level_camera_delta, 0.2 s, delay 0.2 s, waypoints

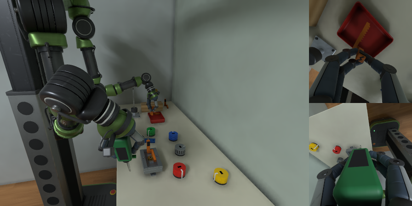R -89 282 380, 3 93 38, -100 5 -4, 36, tips 0 -27 145, 12 26 146, -12 26 146. L -19 445 1099, -3 100 8, 74 8 -67, 1, tips 0 12 144, 12 -13 147, -12 1 142. Base. Camera 538, 0 34 94, 100 0 0

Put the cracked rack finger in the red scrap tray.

R500498499500500500485t500528489i500475491m500476492 L499504502500499500499t500490496i500518492m500502499 B500500500
